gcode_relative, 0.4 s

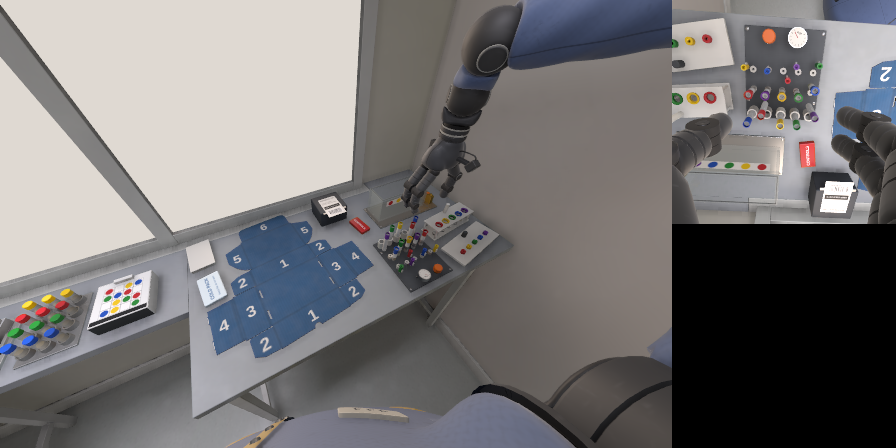R 600 -352 268, 1 1 -100, -31 95 0, 100, tips 0 -62 176, 15 60 178, -15 60 178. Base. Camera 135 -19 668, 70 -10 -70, -14 -99 0

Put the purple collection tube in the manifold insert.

G91 G1 X-10.6 Y-6.4 Z-5.4 A-0.3 B-0.3 C0.4 S100.3
